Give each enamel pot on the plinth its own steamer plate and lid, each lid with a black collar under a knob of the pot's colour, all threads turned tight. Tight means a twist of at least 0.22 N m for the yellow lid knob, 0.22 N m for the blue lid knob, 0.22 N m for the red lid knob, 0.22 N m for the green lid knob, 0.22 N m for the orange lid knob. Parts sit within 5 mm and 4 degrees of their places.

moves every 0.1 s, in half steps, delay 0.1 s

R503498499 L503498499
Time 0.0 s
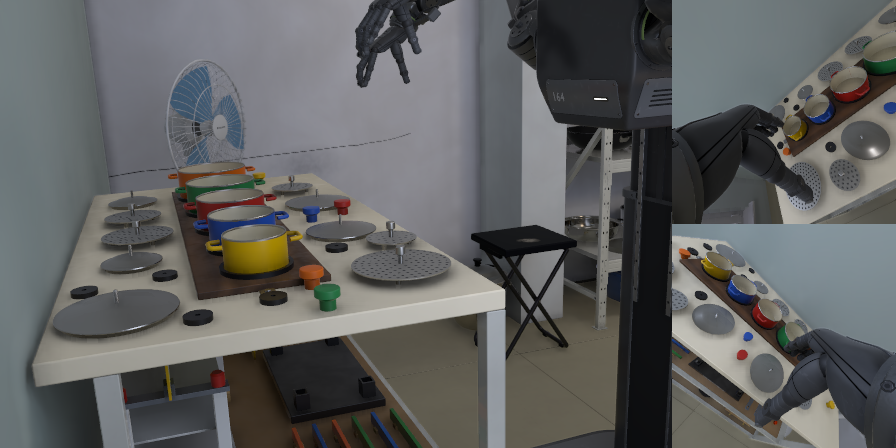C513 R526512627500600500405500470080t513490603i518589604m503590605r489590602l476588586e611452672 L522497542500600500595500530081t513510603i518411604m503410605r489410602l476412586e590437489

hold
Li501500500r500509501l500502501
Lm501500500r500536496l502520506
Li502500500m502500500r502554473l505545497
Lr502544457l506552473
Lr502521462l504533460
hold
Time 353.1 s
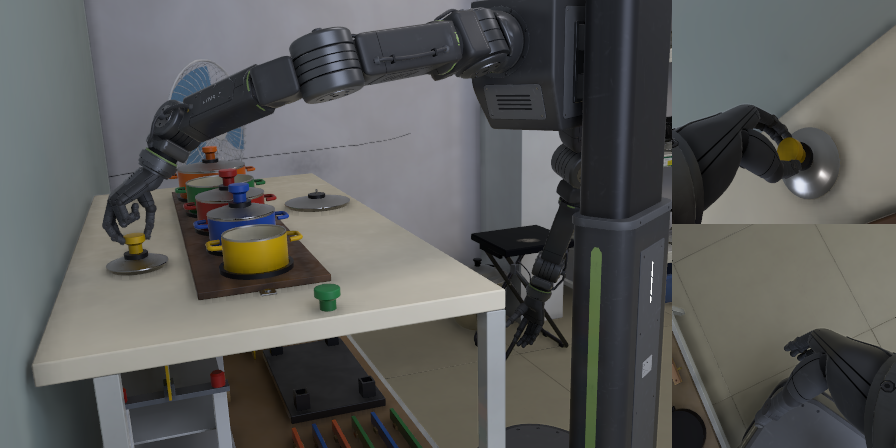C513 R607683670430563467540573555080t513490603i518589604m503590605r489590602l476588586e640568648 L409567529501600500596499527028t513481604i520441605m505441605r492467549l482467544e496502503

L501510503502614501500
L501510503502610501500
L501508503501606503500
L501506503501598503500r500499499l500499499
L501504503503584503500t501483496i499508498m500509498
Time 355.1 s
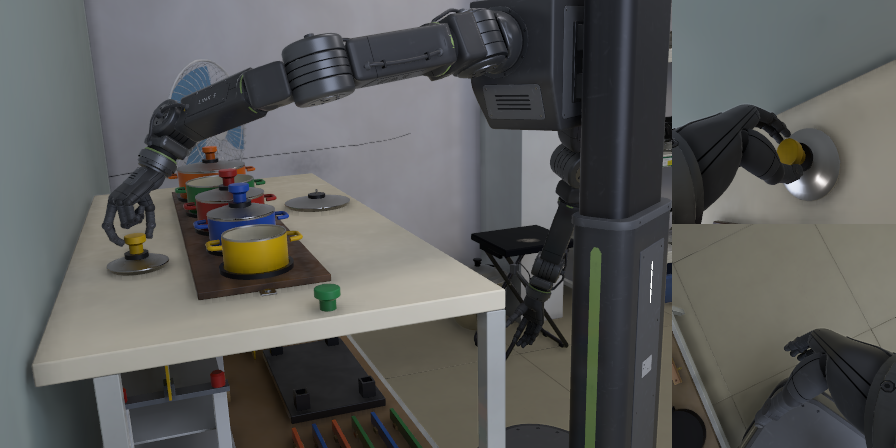C513 R607683670430564467541573555080t513490603i518589604m503590605r489590602l476588586e639569648 L409567528500600501574499568036t513486604i520436605m505437605r492466556l482467550e493503507

Lt500496500i500504500m500504500
L504498499498484499500t500501500i500504500m500499500
L504498501t500498500i499500500m500501500
L504498501t501488497i499504499m500506498r499500498l500500499
Lt502478494i499508498m499510496l501500498
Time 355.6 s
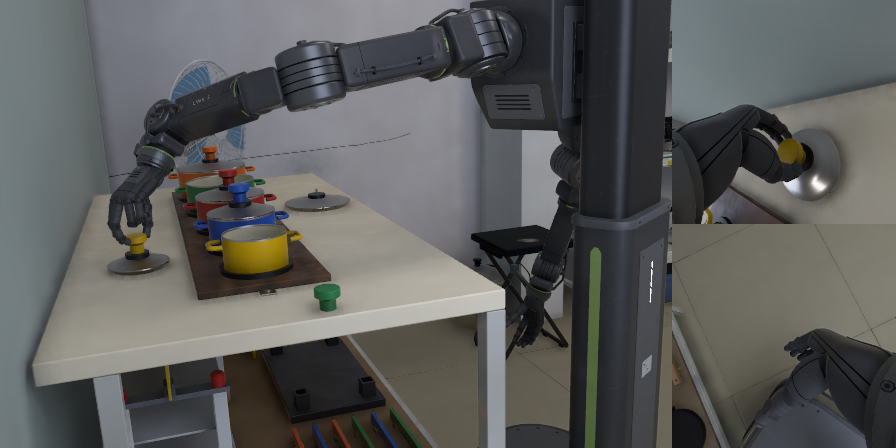C513 R607683670430564467541573555080t513490603i518589604m503590605r489590602l476588586e639569648 L410566528500600500556500583032t512484604i520440605m506439605r492466556l482467550e490505513

L503498499500510500500t502483496i499507498m499509497r500500497
L503500499500532500500t501484496i499508498m500510497l501500498
L503502499500560500500r500500498l501500498
L502502501500586500500r500500498l500500498
L502504501501604498500t500481495i499509498r500500498l500500498
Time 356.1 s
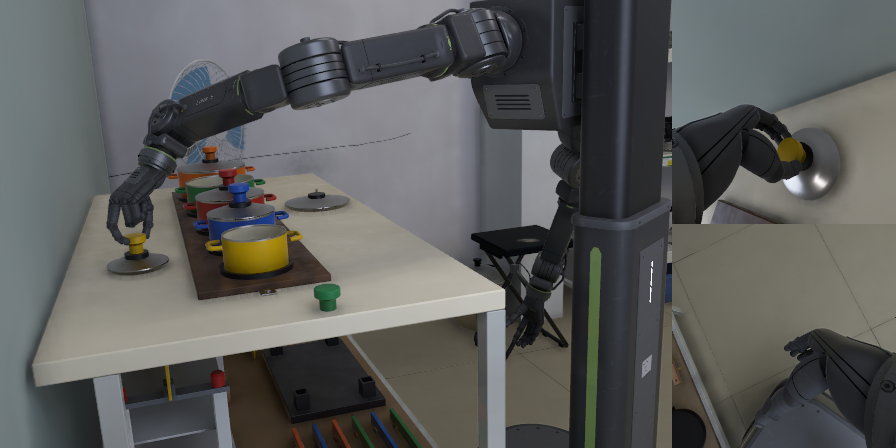C513 R607683670430563467541573555080t513490603i518589604m503590605r489590602l476588586e639569648 L409567529500600500572500569028t514482604i520441605m505441605r492466552l483467547e491504510

L502506501501614498500t500478494i499510498m499511497r500500498l500500498
L502508501503618499500t500476493i499511498m499512496r500500498
L503510503502618501500r500500498l500499498
L502510501502616501500i499512497r500499498
L502508501501612503500m500513496
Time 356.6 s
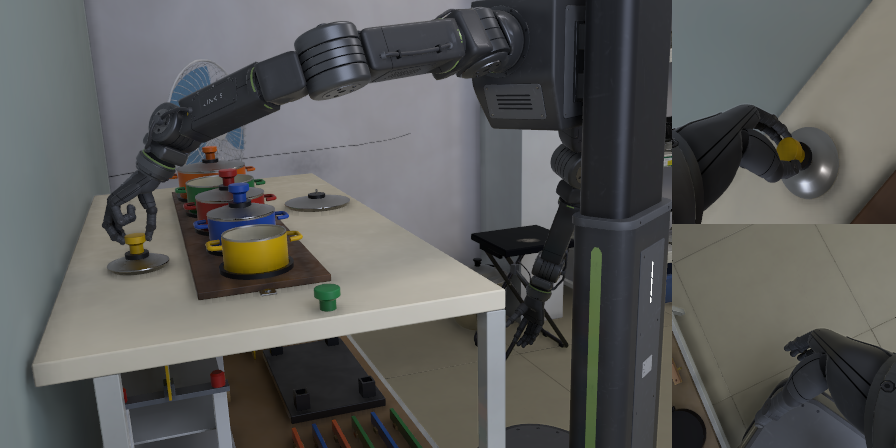C513 R607683670430563467540573555080t513490603i518589604m503590605r489590602l476588586e639569648 L410567529502600500599498487028t513481604i520440605m504441605r492466549l482466544e498500499

L499506502501608503500
L501504503503598503500
L501502503504586501500t497483496i499508498m501508498r500499499l500499500
L504500501504560501500t498495499i500502500m500502500r500500499l500499500
L504496501502530501500t499500500i500499500m500499500r500501500l500501500
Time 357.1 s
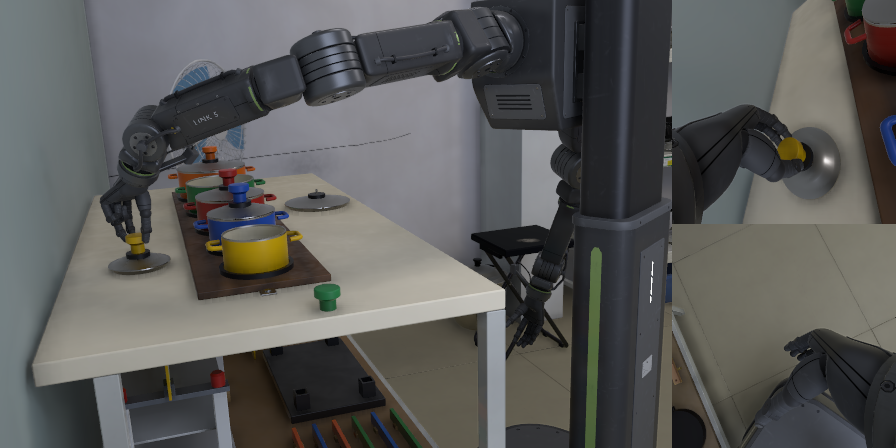C513 R607683670430563467541573555080t513490603i518589604m503590605r489590602l476588586e639569648 L410567529501600500571499429028t517482604i520440605m504442605r492465548l482466543e495503504

L503496497500490500500t499501500i500499500m500498500r500501501l500501500
L503498497500458500500t498501500i500498500m500497500
L503498497500448500500t498502500i500498500m500497500
L504496499501452503500t498506500i500494500m500493500r500500501l500500501
L502496501499460502500t498507500i500493500m501494500r500500502l500500503
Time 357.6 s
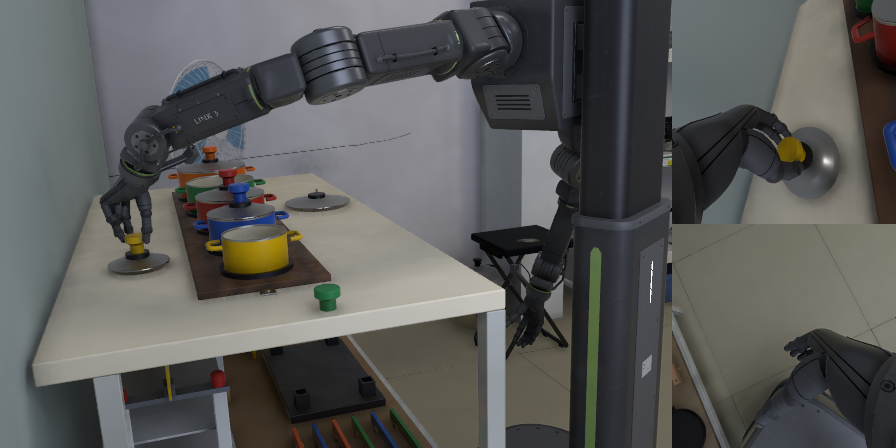C513 R607683670430564467541573555080t513490603i518589604m503590605r489590602l476588586e639569648 L410567528501600500584499445036t515485604i520436605m504437605r492466549l482467544e497501500

L501498503499464502500t498505500i500495500m501495500r500499504l501501503
L501498503500464500500r500500504l501501504
L502498501502464501500r500501503
L502498501500448500500r499500502l500500502
L503498499500424500500r499500502l500500502
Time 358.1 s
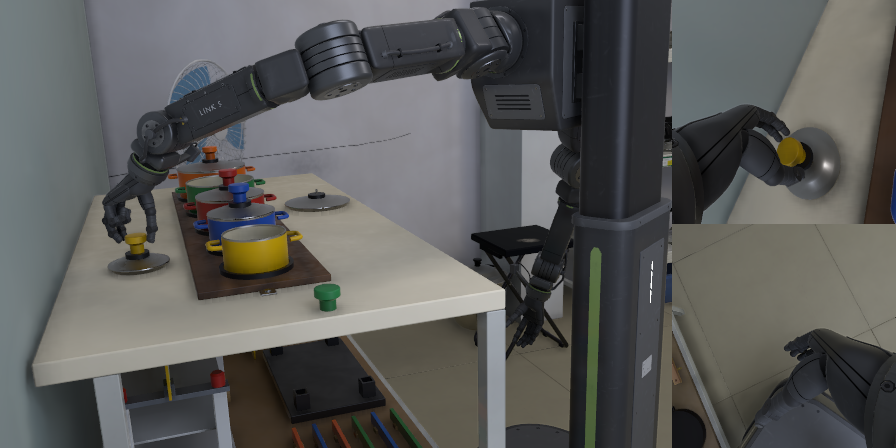C513 R607683670430564467541573555080t513490603i518589604m503590605r489590602l476588586e639569648 L410567529501600500594499467046t513490604i520432605m505432605r492467553l483468548e499500499

L503496499500402500500
L501494498499388504500r500500501
L499494497499382504500
L499494497499380504500e460520554
L501496498499386504500
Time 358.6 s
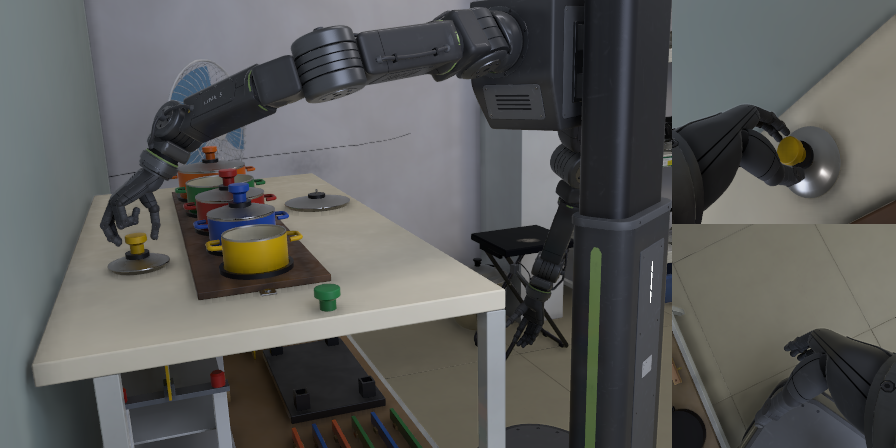C513 R607683670430564467541573555080t513490603i518589604m503590605r489590602l476588586e639569648 L410567528502600501593498537046t513490604i520432605m505432605r492466555l482468550e497501501

L504494501497400503500
L506496502497424501500
L506496502498456499500
hold
hold
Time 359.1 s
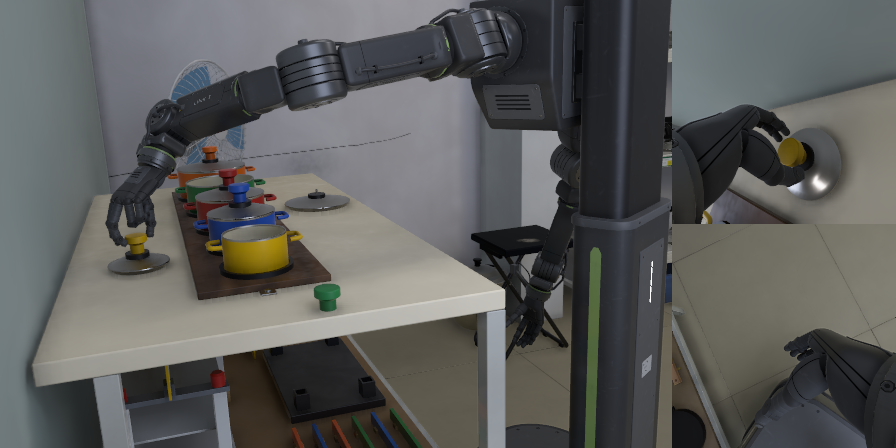C513 R607683670430564467541573555080t513490603i518589604m503590605r489590602l476588586e639569648 L410566528500600500558500581046t513490604i520432605m505432605r492466555l482468550e490505512

hold
hold
L504496501500498500500t500494500i499506500m500505500
L504494501500496500500t500488500i499511500m500511500
Lt500488500i500512500m500512500
Lt500495500i500505500m500505500
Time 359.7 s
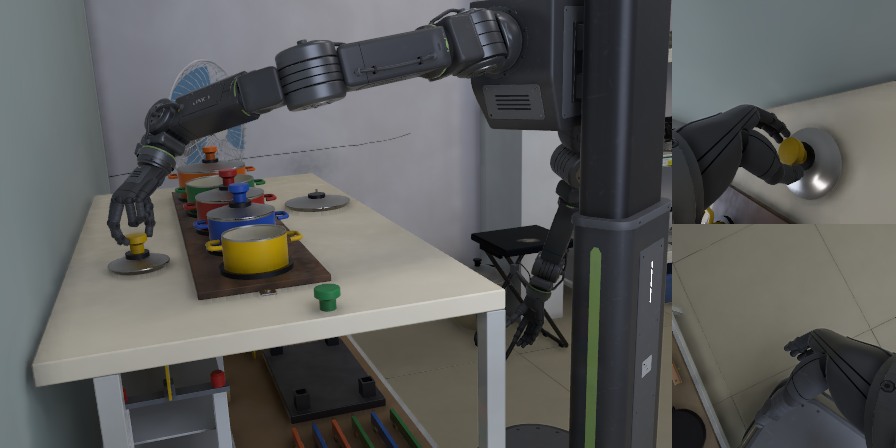C513 R607683670430564467541573555080t513490603i518589604m503590605r489590602l476588586e639569648 L410566529500600500556500583032t513483605i520439605m505439605r492466555l482468550e490505513

Lt500494498m500500499
Lt501484496i499506498m500504498r500500498l500499498
L502500501t502475492i498510497m500509496l501500498
L504504499499504502500t502478493i498511496r500500497l501500498
L504510499t503476492i498514496m500512496l501500498
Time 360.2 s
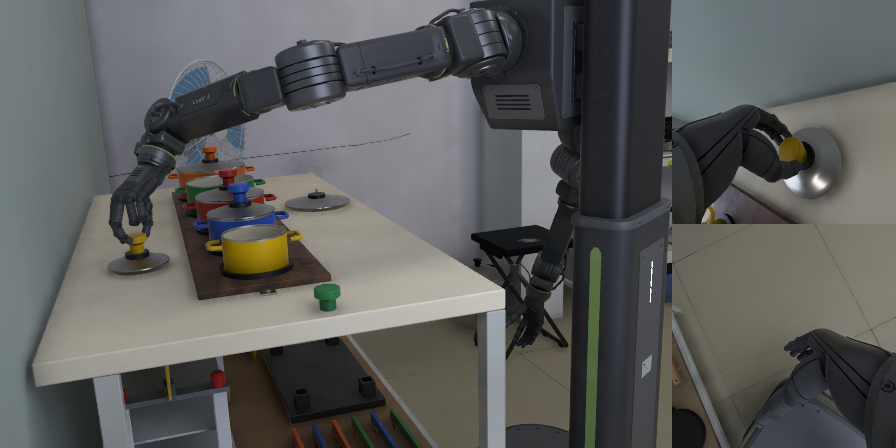C513 R607683670430564467541573555080t513490603i518589604m503590605r489590602l476588586e639569648 L410566529500600500556500583028t513481604i520440605m505440605r492466554l482467548e489505513

L504516499500508500500t503477493r500500498
L503520499500514500500t502477493i499515497r500500498l500500498
L502526501501524498500r500500498l500500498
L500526500499548497500
L498526499499570497500i498514497r500500498l500499498
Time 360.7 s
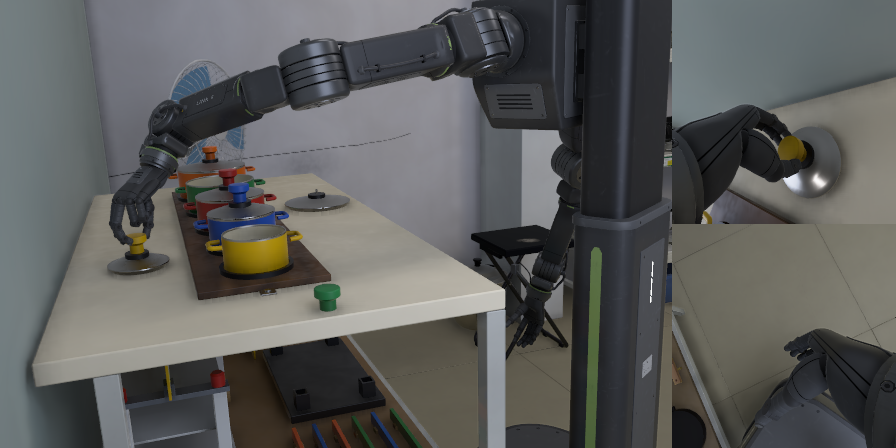C513 R607683670430563467540573555080t513490603i518589604m503590605r489590602l476588586e639568648 L410567529499600500562501579027t515480604i520439605m505441604r492467551l482467546e490505512

L498524499499586497500
L498524499501592498500
L497524501501594498500t497477493r500499499l500499499
L499524504501590498500
L499522504500566500500
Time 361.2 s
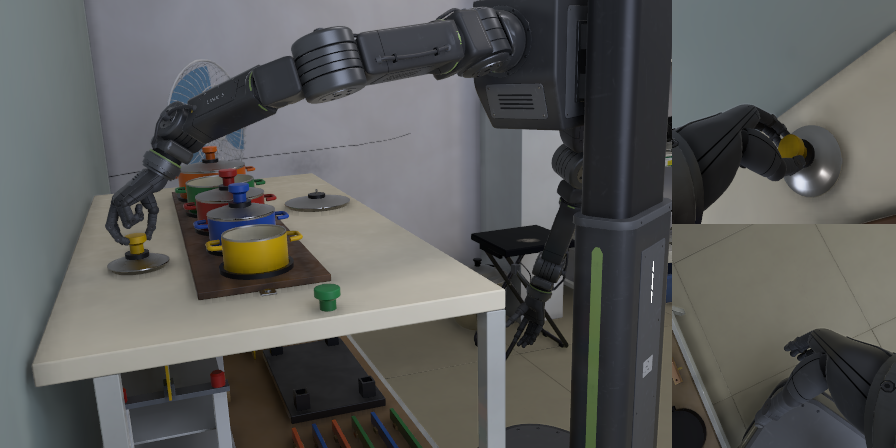C513 R607683670430563467540573555080t513490603i518589604m503590605r489590602l476588586e639569648 L410567528500600500596500528026t522479603i519438605m504443603r492466548l482466543e497501501

hold
Lr500499499l500499500
hold
L499520502499504497500
hold
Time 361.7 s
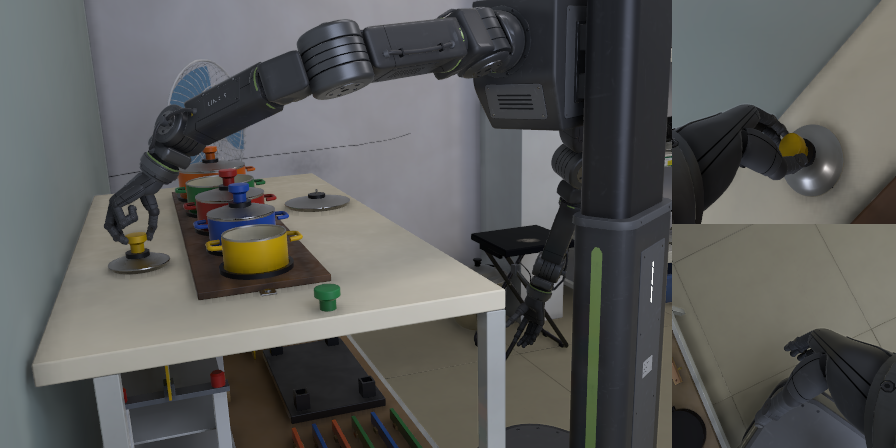C513 R607683670430563467540573555080t513490603i518589604m503590605r489590602l476588586e639569648 L410567528498600500600502507025t524479603i519438605m504445603r492465547l482465543e498500499

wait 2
L501504503499490497500
L502486501499478497500
L502468501499480497500
L505446498t495477493r499499499
L510414495500500500500t500476492i499514497m500511496
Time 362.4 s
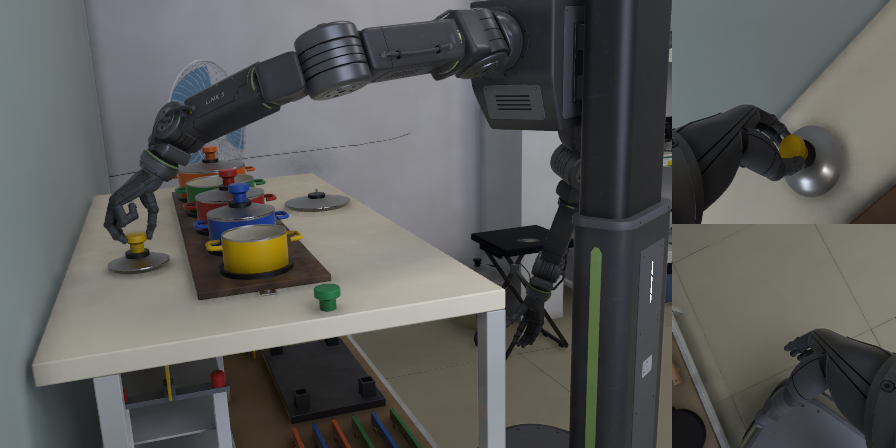C513 R607683670430564467541573555080t513490603i518589604m503590605r489590602l476588586e639569648 L410566528500600500599500515027t518480604i520439605m505442604r492465547l482465543e498500499

L517392495500506500500
L517380493500508500500t503475492
L517378493500510500500
L515384493500510500500
L515396493500508500500t502476491i497514496
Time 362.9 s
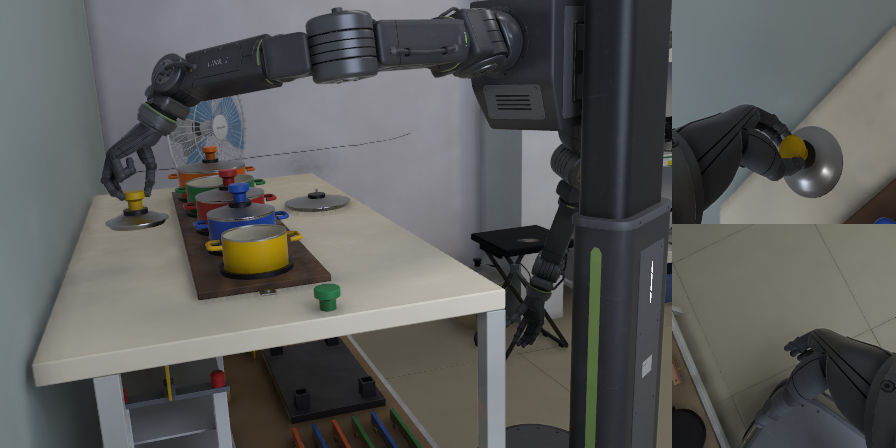C513 R607683670430564467541573555080t513490603i518589604m503590605r489590602l476588586e640569648 L412545527500600500599500513027t519480604i521439606m505442604r491464547l482465543e502495495

L513416494
L512438496
L507462498500502500500
hold
hold
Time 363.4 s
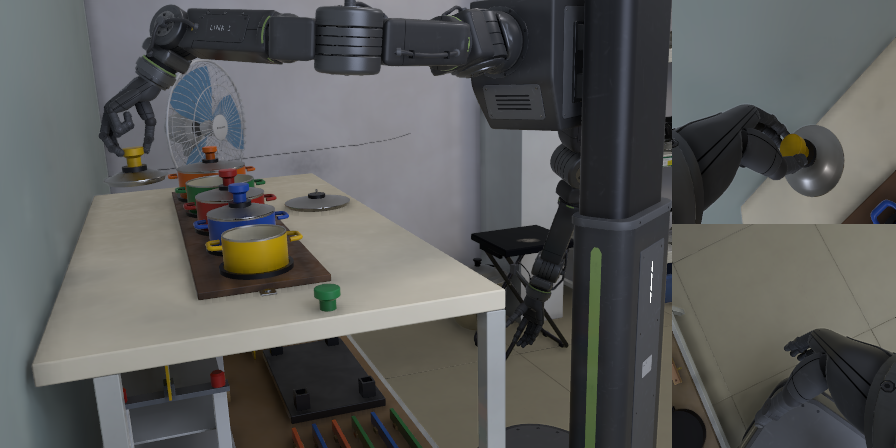C513 R607683670430564467541573555080t513490603i518589604m503590605r489590602l476588586e639569648 L414529526500600500600500510026t523479604i519438605m504443604r491464547l482465543e504493493

L504496499
hold
hold
hold
B501498502
B505491510
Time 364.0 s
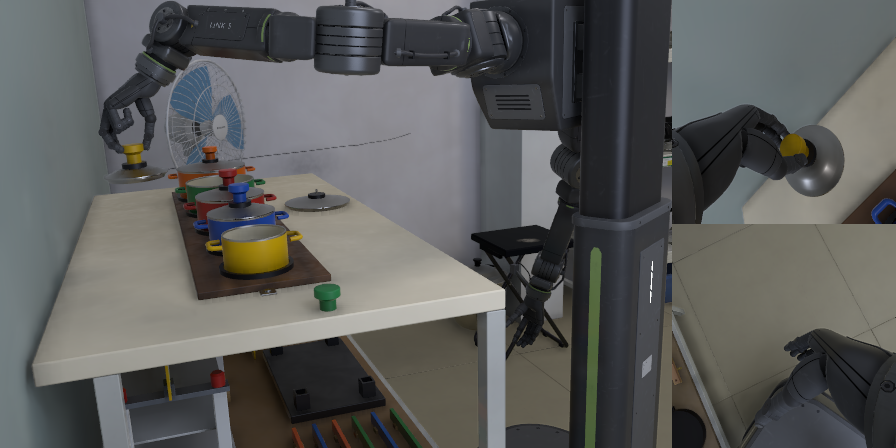C513 R607683670430564467541573555080t513490603i518589604m503590605r489590602l476588586e639569648 L414528526500600500600500509026t524479604i519438605m504443604r491464547l482465543e504493493

Lt498477493 B510480521
B515470531
B520462540
B524455548
B527449555
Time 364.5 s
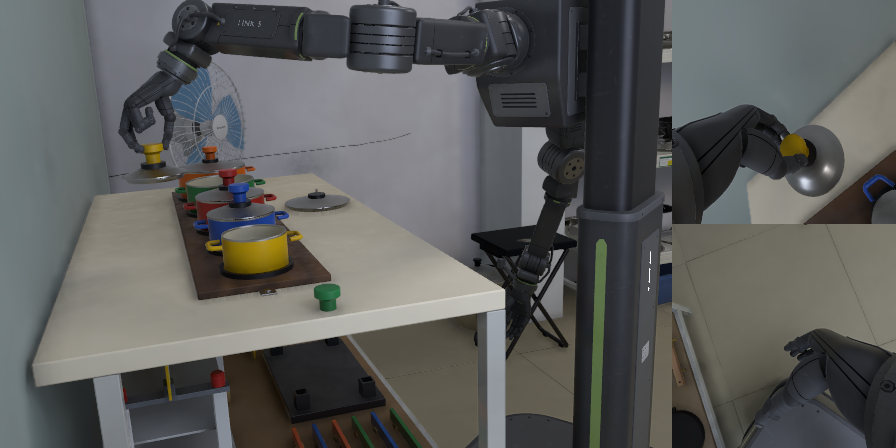C513 R601683685434563460534573559080t513490603i518589604m503590605r489590602l476588586e636569664 L425528521500600500598500520026t524480604i519438605m504444604r491464547l482465543e516493497

B530445559
B531443562
B532442562
B531444561
B529447558
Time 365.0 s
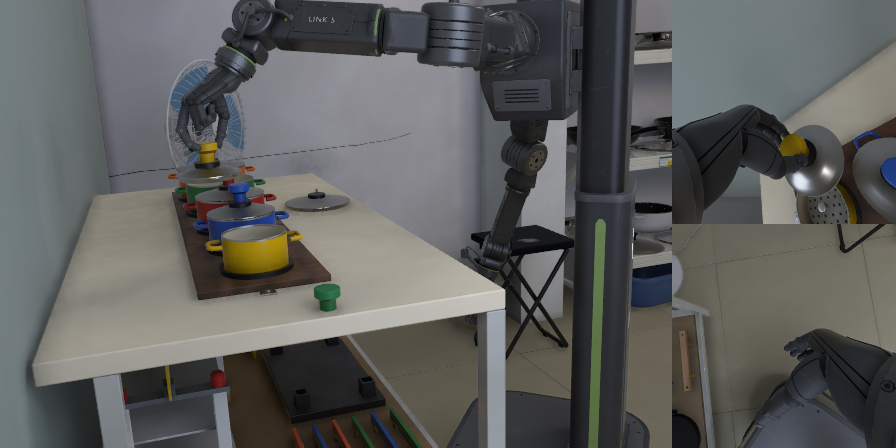C513 R583683715445563446520573565080t513490603i518589604m503590605r489590602l476588586e623569701 L449528515500600500591500542026t524480604i519438605m504444604r491464547l482465543e542493511

B526452552
B522458545
B518466537
B513474527
B508484516
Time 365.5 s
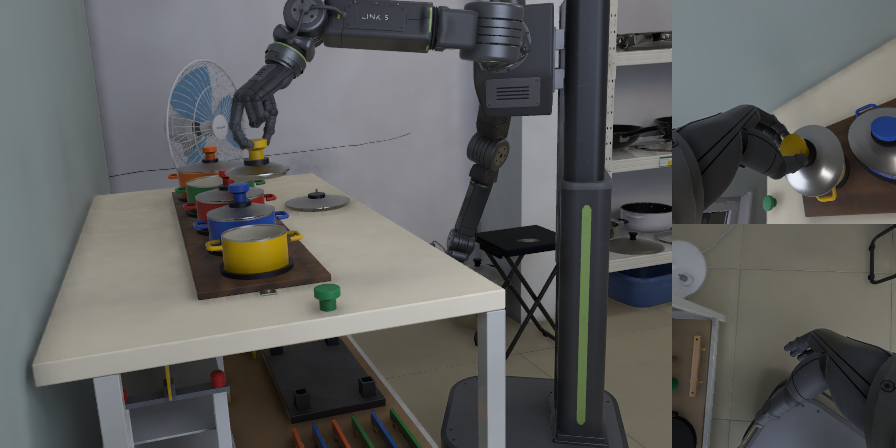C513 R564683735456563437508573568080t513490603i518589604m503590605r489590602l476588586e603569732 L469528515500600499582500557026t524480604i519438605m504444604r491464547l482465543e563493529

B503494506
hold
hold
hold
hold
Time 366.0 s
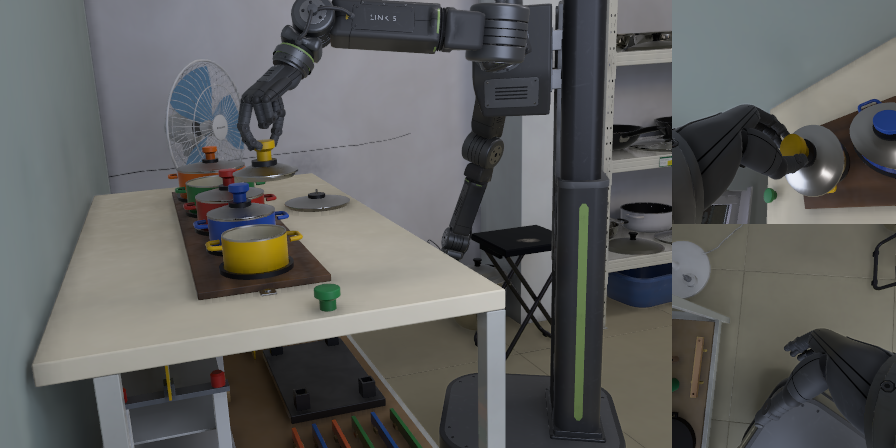C513 R563683735456564437507573568080t513490603i518589604m503590605r489590602l476588586e602569733 L470529513500600500581500558026t524480604i519438605m504444604r491464547l482465543e564493530

hold
hold
Lt499477492m500510495
hold
L501490498
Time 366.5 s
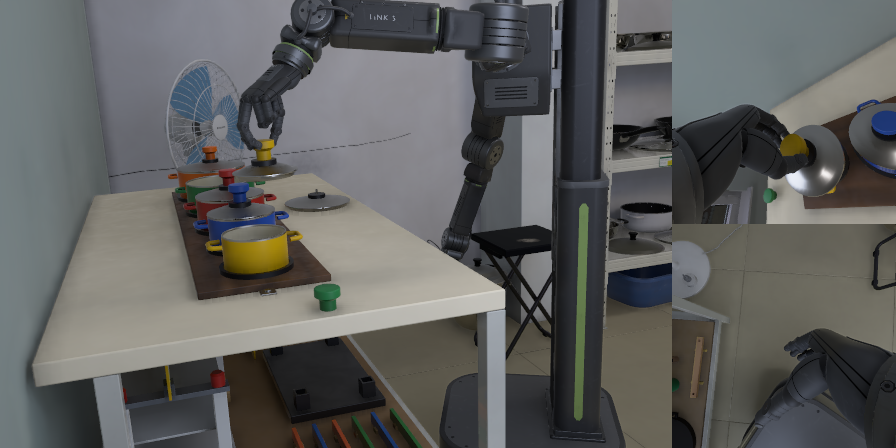C513 R563683735456564436507573568080t513490603i518589604m503590605r489590602l476588586e602569733 L470528514500600500581500558026t524480604i519439605m504444604r491464547l482465543e564493530

L496486494
L487506483
L478534473
L475556470
L478562473499502502500t496477493
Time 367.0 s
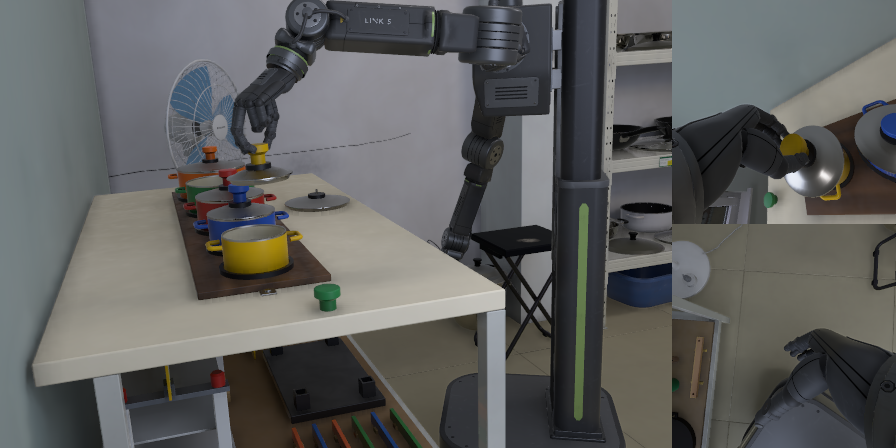C513 R563683736456564436507573568080t513490603i518589604m503590605r489590602l476588586e602569733 L467531511500600500581500558026t525480604i518439605m504444604r491464547l482465543e561494531

L488556481
L495542490
L499528496
L500516500
L502508501
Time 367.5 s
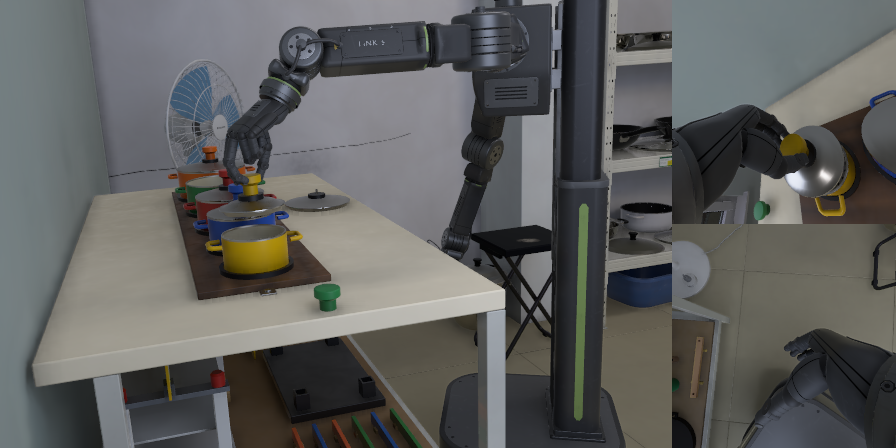C513 R563683735456564436507573568080t513490603i518589604m503590605r489590602l476588586e602569733 L464541507500600500582500557026t525480604i518439605m504444604r491464547l482465543e558496532

hold
hold
hold
L503504497
L505512493502500501500
L504522495t495477492i500514497
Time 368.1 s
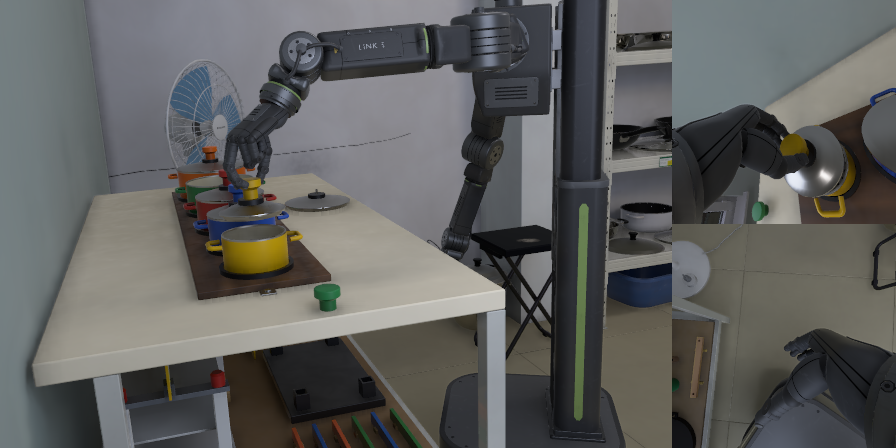C513 R563683735456564436507573568080t513490603i518589604m503590605r489590602l476588586e602569733 L464543507500600500582500557026t525480604i518439605m504444604r491464547l482465543e558496532

L503526497
L502526501
L504526501
L503522503
L504518501
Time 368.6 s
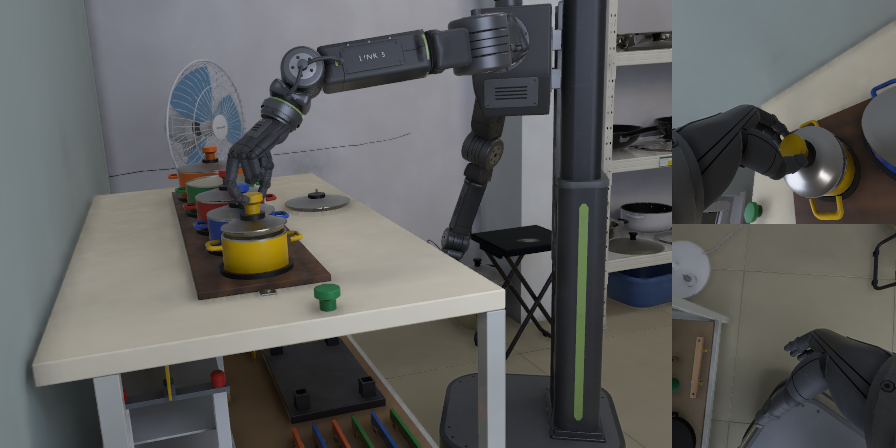C513 R563683735456564436507573568080t513490603i518589604m503590605r489590602l476588586e602569733 L464549506500600501582500557026t523480604i520439605m504444604r491464547l482465543e558497532

L501510503
L502506501
hold
hold
hold
L502500501500496500500t499488497i499507499m500506498
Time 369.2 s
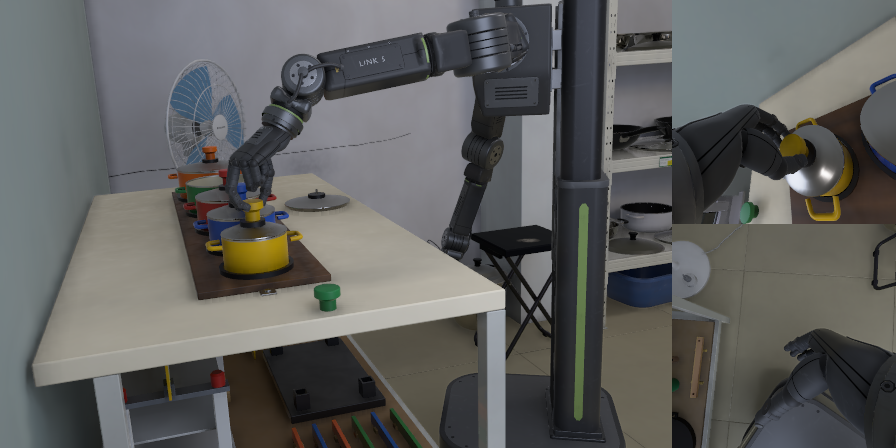C513 R563683736456564436507573568080t513490603i518589604m503590605r489590602l476588586e602569733 L464551506499600501582500557026t523480604i520439605m504444604r491464547l482465543e557497532

L502500501498494499500t499500500i500501500m500501500
Lt500501500i500499500m500499500
L503498503t500501500i500498500m500498500
L503496503t500501500i500498500m500497500
L504490501500498500500t500502500i500497500m500497500
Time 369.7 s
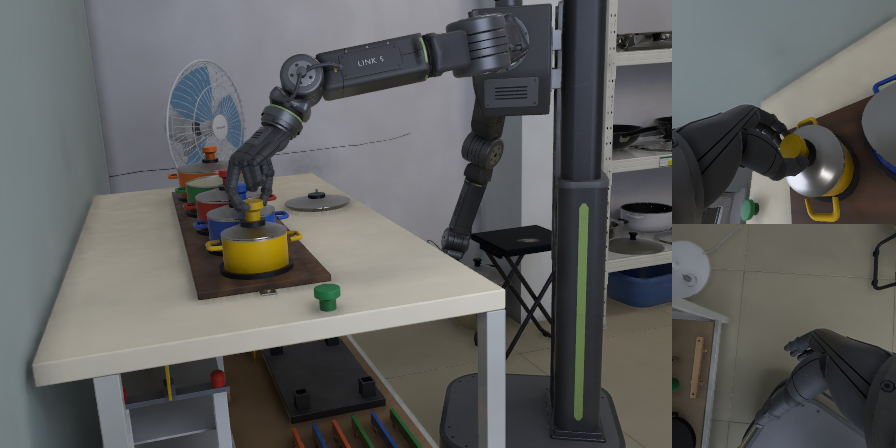C513 R563683735456564436507573568080t513490603i518589604m503590605r489590602l476588586e602569733 L464551506500600500580500560031t524482604i520436606m504442604r491464547l482465543e557497533

L502472501500494500500t496509500i500492500m500490501r500501503l500502502
L506454494500488500500t493504500i500497500m501495501l500501502
L523460470500480500500t492507500i500495499m501492501r501503504l501502504
L543480443500472500500t494504501i500499500r500501504l500500503
L558508419500466500500t496503500l500500503
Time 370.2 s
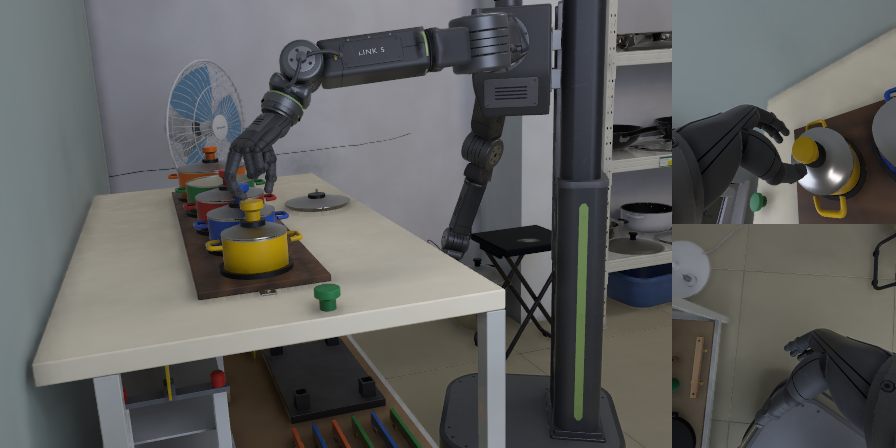C513 R563683736456564436507573568080t513490603i518589604m503590605r489590602l476588586e602569733 L466545504500600500575500566045t516489604i520430605m505433605r492466551l482467546e558497532

L567528407500462500500m500498500r500499503l500500502
L570540402500460500500t498500500r500500502
L571546400500460500500r500500502
L570548402500460500500l501500501
L570548404498462499500r500500501
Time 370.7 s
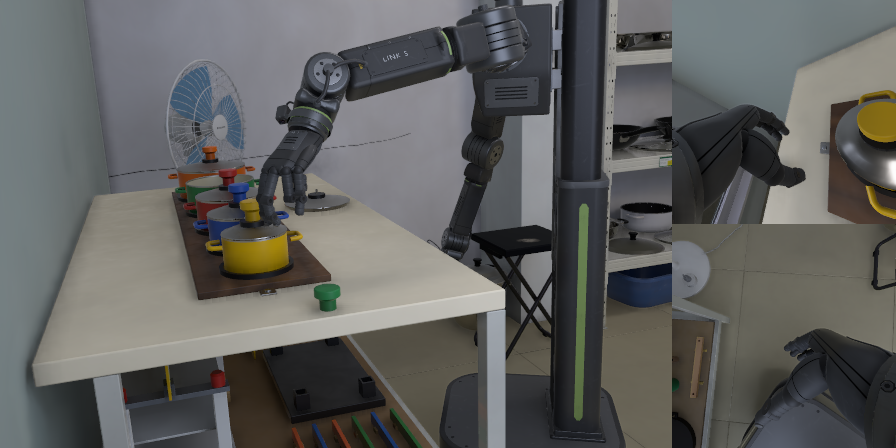C513 R563683735456564436507573568080t513490603i518589604m503590605r489590602l476588586e602569733 L479552484500600501555499584049t513492605i520430606m505430605r491466554l482467549e562495531

L563544412498464499500
L557542422498470499500l500501501
L541540444498478499500
L526538467
L514528484
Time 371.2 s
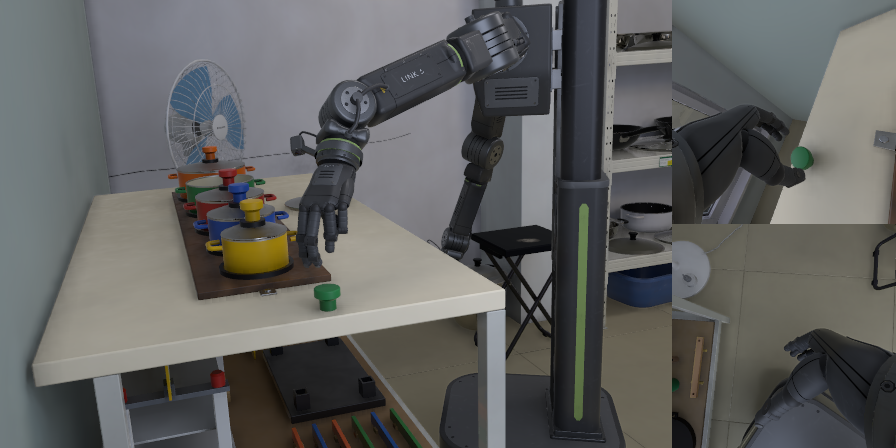C513 R563683735456564436507573568080t513490603i518589604m503590605r489590602l476588586e602569733 L490562467500600501535499594049t513492605i520430606m505430605r492466555l482467550e559498532

L506518494
hold
hold
hold
hold
L503510503
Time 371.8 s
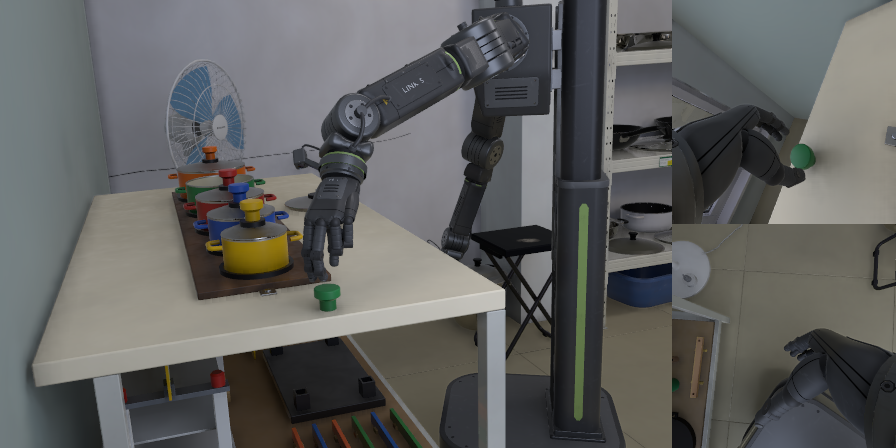C513 R563683735456564436507573568080t513490603i518589604m503590605r489590602l476588586e602569733 L491566466500600500534500594049t513492605i520430606m505430605r492466555l482468550e557500533

L501522503
L501532503
L502532501
L502526501
L504518501t500498500i500502500m500503501
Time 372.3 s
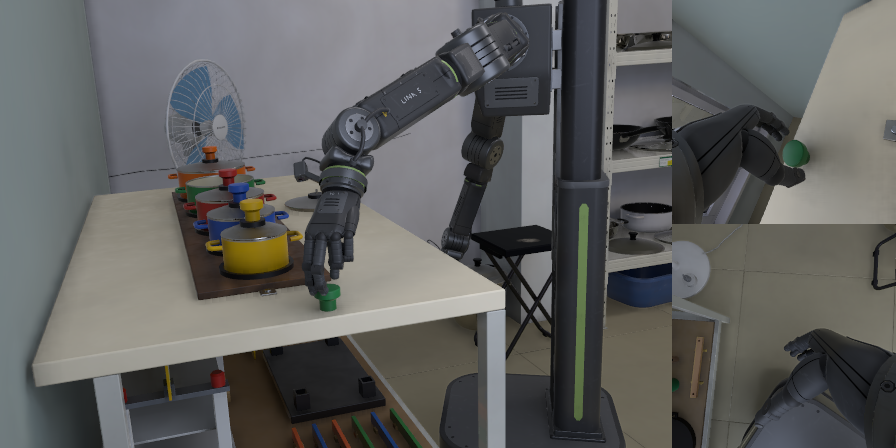C513 R563683735456564436507573568080t513490603i518589604m503590605r489590602l476588586e602569733 L491571466500600500534500594049t513492605i520430606m505430605r492466555l482468550e555503534

L501510503t500492500i500508500m500508501
L504506501t500489500i500511500m500512500
Lt500489500i500511500m500506500
Lt500496500m500506500
Lt500497499i500503499m500503499
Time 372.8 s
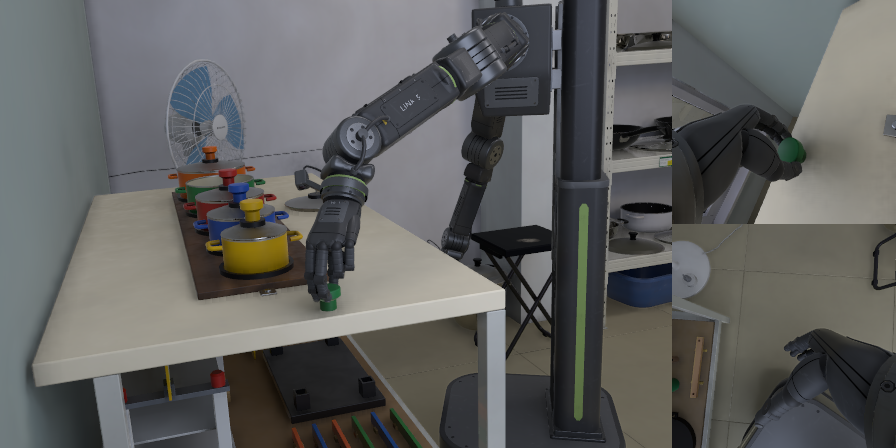C513 R563683735456564436507573568080t513490603i518589604m503590605r489590602l476588586e602569733 L491573466500600500534500594031t513483605i520440606m505439606r492466555l482468550e554504534

Lt501487497i499507498m500508497r500500498l500499498
Lt502476493i499511497m500510496l501500498
L501498503t502474492i499512497m500511496r500500497l501500498
Lt503474492i498513497m500512496l501499498
Li498514496r500500498l501500498
Li498513496r500500498l500500498
Lt502477493r500500498l500500498
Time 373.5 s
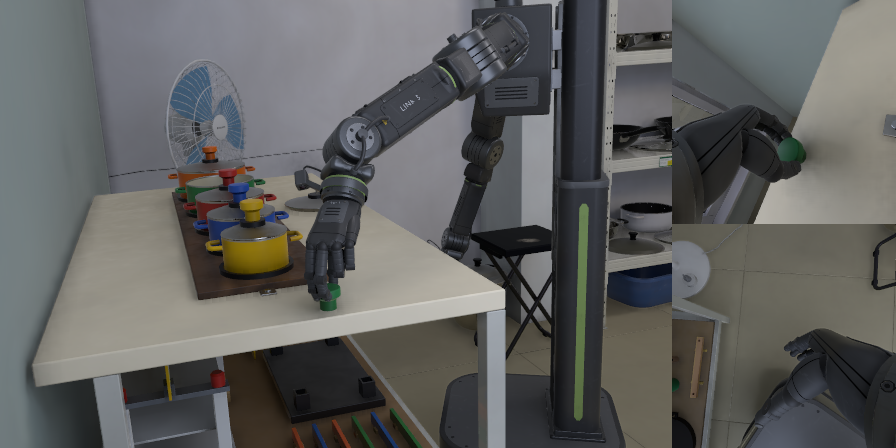C513 R563683735456564436507573568080t513490603i518589604m503590605r489590602l476588586e602569733 L491573466500600500534500594028t513482604i520441605m505441605r492466552l483467547e554504534

L502486507t502479494i499511497m499510496r500500498
L501468515499504502500t502480495i499510498m499509497r500500498l500499498
L501452539499510502500t502481495r500499498
L501442570499516502500t502482495l500499498
L499440599500522500500i498509498r500499499e578440478
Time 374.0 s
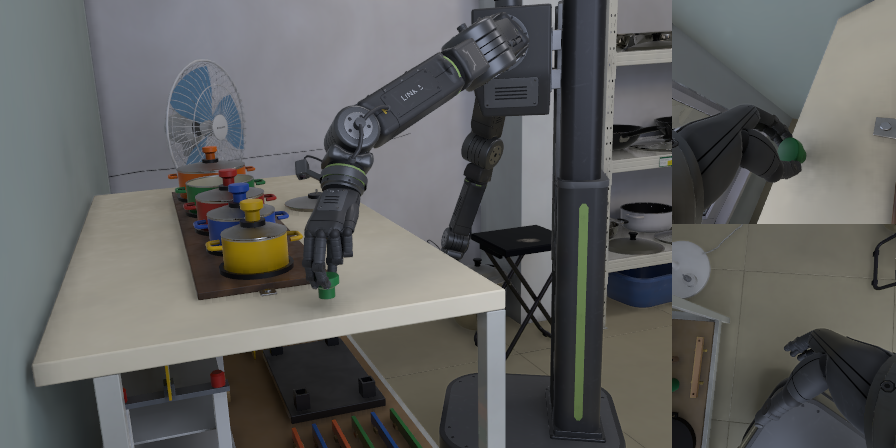C513 R563683735456564436507573568080t513490603i518589604m503590605r489590602l476588586e602569733 L491567471500600499538501592028t513482604i521441606m505442605r492466548l482466544e560498531

L499440618500524500500t501483496m500508498r500499499l500499499e574448482
L498444626502526501500
L497448628502526501500t501481495i499510497m500509497
L497452628502526501500
L496458632502526501500
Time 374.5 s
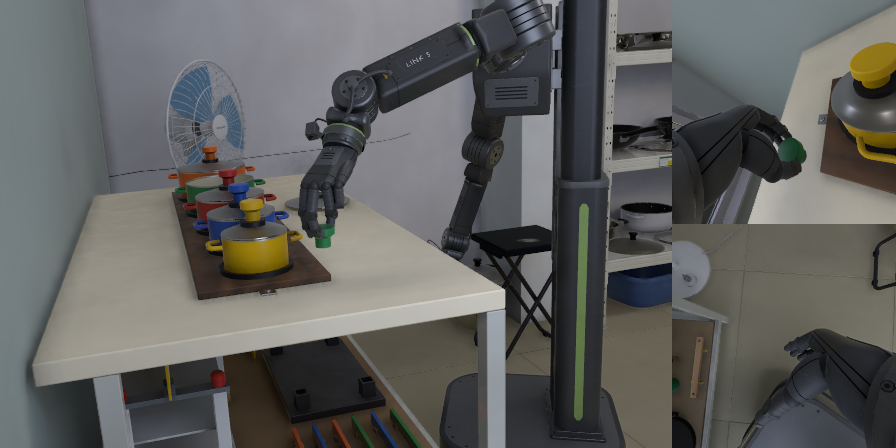C513 R563683735456563436507573568080t513490603i518589604m503590605r489590602l476588586e602569733 L490557493499600499552501585028t513482604i520441605m505442605r492465548l482465543e572490529

L497470635503526499500
L497482637503526499500t502479494i499511497m500510496r499499499
L497494637503526499500
L496500638502526501500t502478494
L496504638500528500500
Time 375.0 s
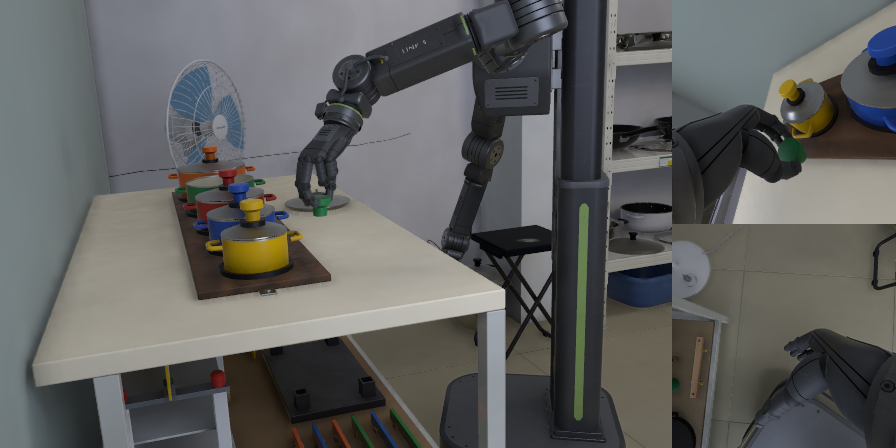C513 R563683735456564436507573568080t513490603i518589604m503590605r489590602l476588586e602569733 L489553521499600499567501574028t513482604i520441605m505442605r491464547l482465543e577486529

L496504638500528500500
L496504638503526499500
L496504638503526499500
L496504638502526501500
L497504637500526500500t502479494m500509497
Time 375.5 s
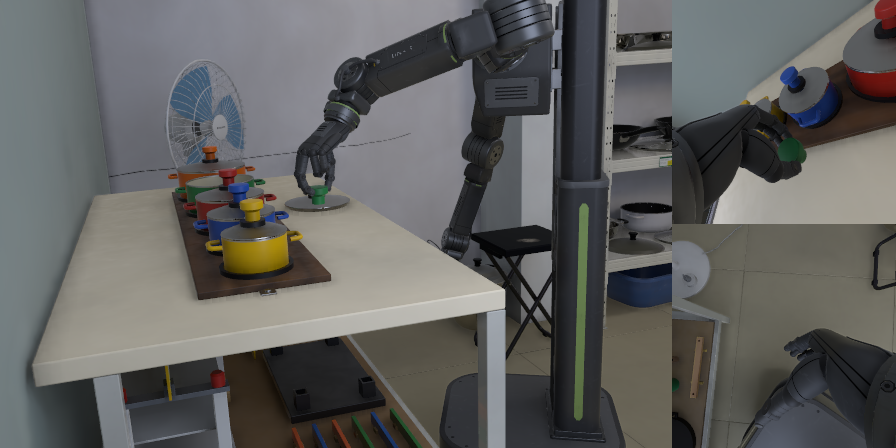C513 R563683736456564436507573568080t513490603i518589604m503590605r489590602l476588586e602569733 L488554549500600500580501560028t513482604i520441605m505442605r491464547l482465543e572488529

L497504637500526500500
L497504637500526500500
L497504637502526501500
L497504637502526501500
L499504625502524501500e421542532
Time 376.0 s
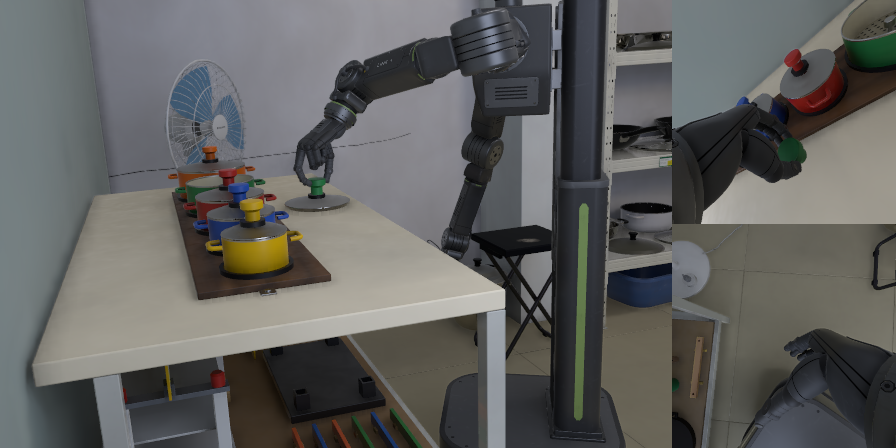C513 R563683736456564436507573568080t513490603i518589604m503590605r489590602l476588586e602569733 L486555578499600499590501544028t513482604i520441605m505442605r491464547l482465543e559496532

L499502606502520501500e427518532
Re502500501 L499500587500516500500e434492532
L499500576500514500500e438480533
L498500584500516500500e429476541
L498500603500520500500e416472558
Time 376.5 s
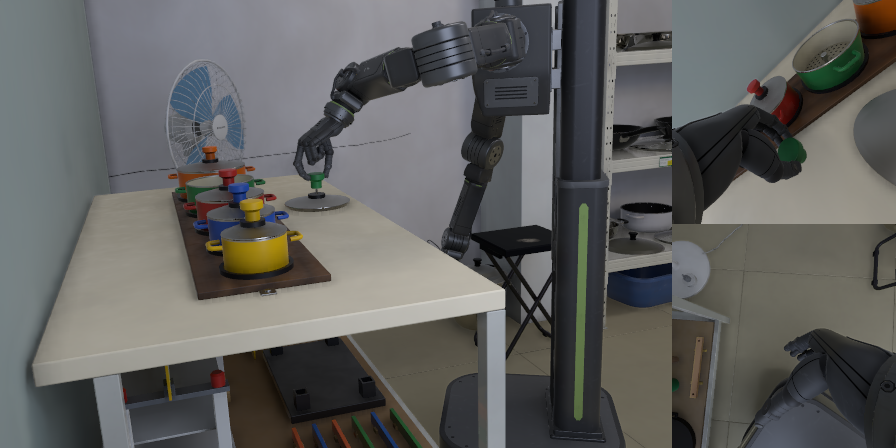C513 R563683736456564436507573568080t513490603i518589604m503590605r489590602l476588586e602569733 L485556600499600500595501531028t513482604i520441605m505442605r491464547l482465543e542499540

Re501500504 L496502621500524500500e407472573
L497504630500526500500e404468587
L496506626500524500500e410462593
L499508616500522500500e422456596
L499514589500516500500e439460583
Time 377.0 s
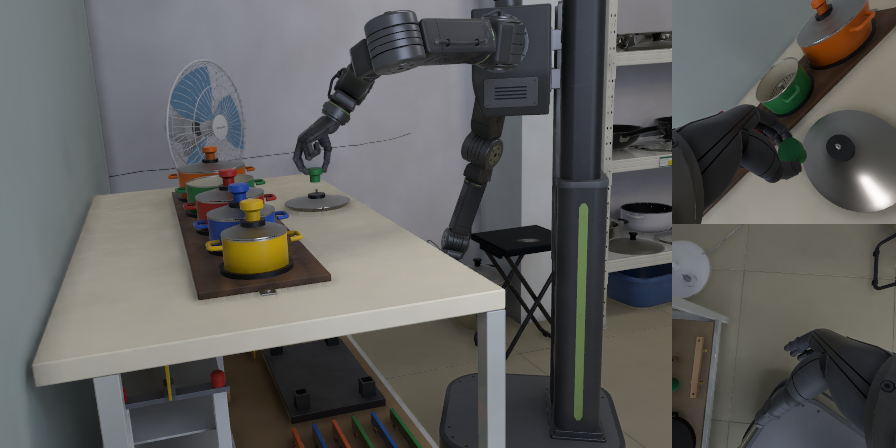C513 R563683736456563436507573568080t513490603i518589604m503590605r489590602l476588586e602569733 L484557623500600500599500516028t513482604i520441605m505442605r491464547l482465543e526494553

L500520559e459476562
L500520532e477492536
L502516513502502501500e490502518
hold
L502504501
